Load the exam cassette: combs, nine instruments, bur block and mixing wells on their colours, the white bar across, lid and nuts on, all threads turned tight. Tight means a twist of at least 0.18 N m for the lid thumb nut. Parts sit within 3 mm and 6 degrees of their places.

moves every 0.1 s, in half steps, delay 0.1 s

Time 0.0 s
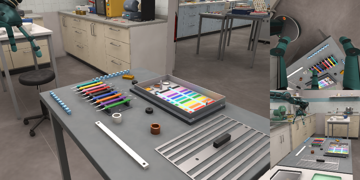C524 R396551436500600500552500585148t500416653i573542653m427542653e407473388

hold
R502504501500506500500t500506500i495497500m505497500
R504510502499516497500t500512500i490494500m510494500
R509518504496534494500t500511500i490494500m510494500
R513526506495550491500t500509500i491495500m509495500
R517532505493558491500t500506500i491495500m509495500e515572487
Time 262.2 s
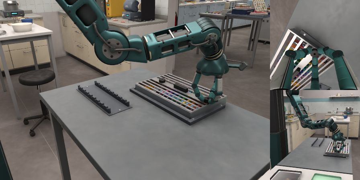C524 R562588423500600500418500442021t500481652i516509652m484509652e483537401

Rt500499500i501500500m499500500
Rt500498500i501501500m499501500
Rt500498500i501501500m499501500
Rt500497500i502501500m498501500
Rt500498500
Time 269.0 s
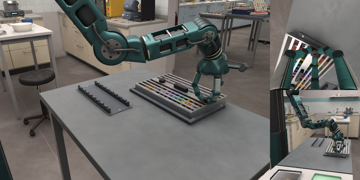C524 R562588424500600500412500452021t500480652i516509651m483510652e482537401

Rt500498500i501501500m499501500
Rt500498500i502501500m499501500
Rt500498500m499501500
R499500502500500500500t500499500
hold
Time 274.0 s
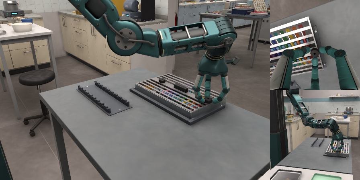C524 R562588424500600499504499400031t500476652i520512652m479512652e497527398

R500498500500406500500t500505500i497498500m504498500
R500500500500418500500
R502500501500430500500t500505500i497498500m504498500
R500500500499458502500t500501500i499500500m501500500
R500498500499492502500t500504498i495497498m505497497
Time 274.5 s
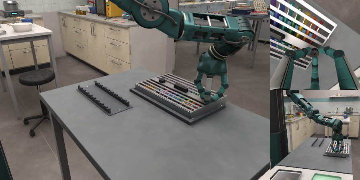C524 R562588424500600500565500424024t500480653i517510652m482511653e511510401

R501500498500532500500t500508496i491495495m510494494
R501500498500562500500t500506497i494496497m508496496
R500498500501582498500t500506497i494497497m508495496
R500498500501594498500
R500498500501598498500
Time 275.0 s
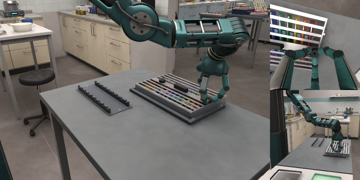C524 R562588424500600499516499401022t500480652i516509651m483510651e500524399

R500498500500602500500
R500498500500602500500t500508497i493496497m509495496
R500498500501602498500t500509496i492495496m510494495
R500498500501602498500t500510496i490494495m512493494
R500498500500602500500
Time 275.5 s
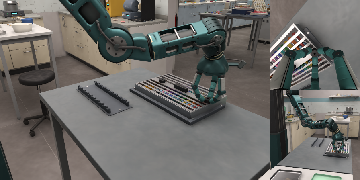C524 R562588424500600500432500427021t500481652i515509651m483510652e485536399

R502498501501580498500t500505498i495497498m506496497
R502498501501542498500t500499500i501500500m499500500
hold
Rt500498500i501501500m499501500
Rt500498500i501501500m499501500
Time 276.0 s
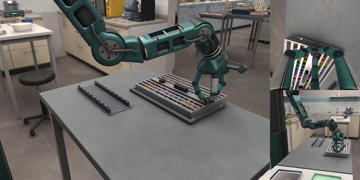C524 R562588424501600500410501456025t500479652i517510651m481511652e482537401

hold
hold
hold
R498500499500478500500
R498500499499440502500i502501500
R500500500499410502500t500499500m499500500
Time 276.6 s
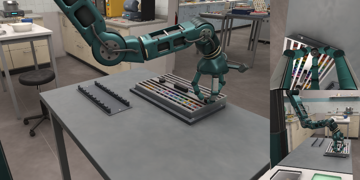C524 R562588424500600499420500440027t500477652i518510652m480511652e484537400

R500500500500400500500i503501500
R503500499500398500500
R503500499500398500500t500499500i502501501
R502500501500398500500
R500500500502398501500m499500500
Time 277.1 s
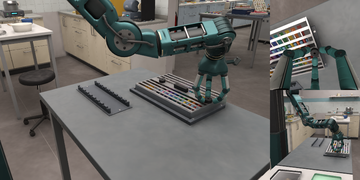C524 R562588424500600499498499400031t500476652i521512652m480512652e496528398

R500498500502404501500t500504500i496498500m503498500
R502498501500412500500
R502500501500422500500t500504500i496497500
R500500500500450500500t500499500i499500500m501500500
R498500499500484500500t500503499i496498498m504498498
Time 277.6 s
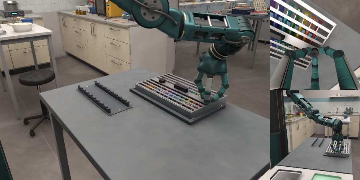C524 R563588424501600500564500423025t500479653i517510652m482510652e511510401

R498500499499524502500t500508496i491495495m509495495
R498500499500558500500t500507497m508495496
R498500499500578500500t500507497
R498498499500590500500
R498498499500598500500t500508497i491495496m509495496
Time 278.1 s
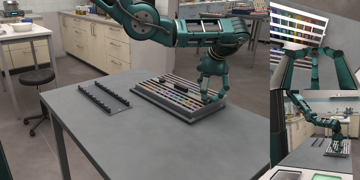C524 R562588424500600499520499402021t500480652i516509651m484509651e501523399

R498498499501602498500t500509496i490494495m510494495
R497498501501602498500t500510496i489493495m511493495
R499498502500602500500
R499498502500602500500
R499500502501602498500
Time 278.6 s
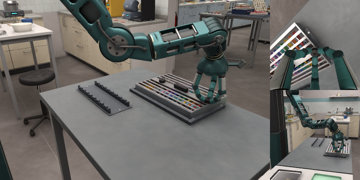C524 R562588424499600499435499424020t500480652i515509652m484509651e486535399

R500498500501588498500
R502498501501550498500
Rt500509496i491495495m510494495
Rt500507497i492495496m508495496
hold
